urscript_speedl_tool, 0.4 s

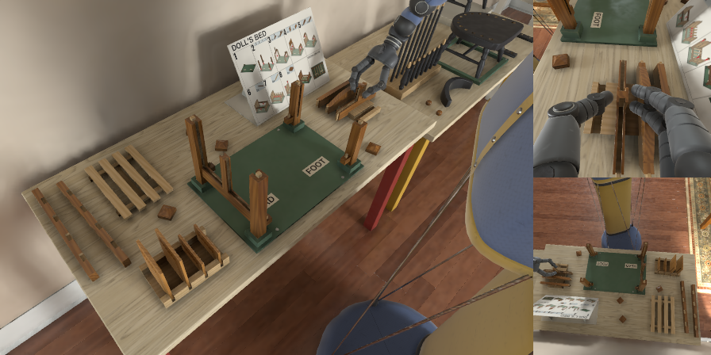R 374 843 1144, -51 73 -45, -67 0 75, 28, tips 0 -26 177, 15 24 178, -15 24 178. Base. Camera 1694, 2 77 64, 100 -2 0

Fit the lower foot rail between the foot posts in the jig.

speedl(in_tool([0.000, 0.000, 0.000, 0.00, 0.00, 0.00]), a=5)
rq_move(232)
set_thumb([0.000, 0.019, 0.000])
set_index([0.000, -0.020, 0.000])
set_middle([0.000, -0.020, 0.000])
set_base([0.000, 0.000, 0.000])
